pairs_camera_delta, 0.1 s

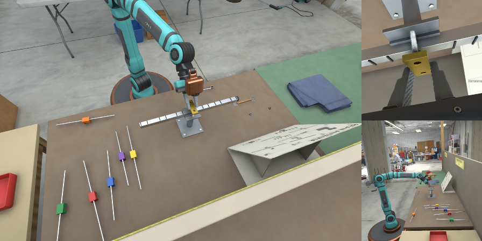R 52 -66 753, 21 94 28, 94 -27 20, 27. Camera 788, 3 -52 -85

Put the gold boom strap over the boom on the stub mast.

position x=+0 y=+3 z=+5 grip=-10
